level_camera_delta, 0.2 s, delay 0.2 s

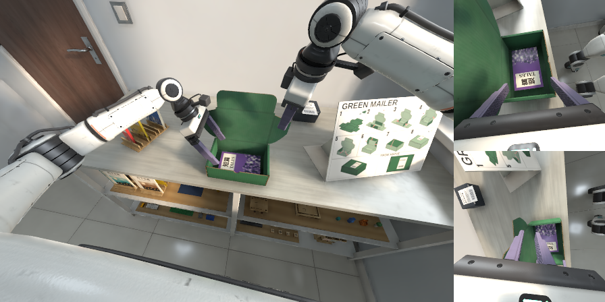R 177 289 373, 5 96 28, -49 26 -83, 30. L -33 430 386, 49 87 -7, -16 1 -99, 114. Base. Head 11 49. Camera 1314, 0 75 66, 100 0 0

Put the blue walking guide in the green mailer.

R500500500 L424466514534532517500 B500500500
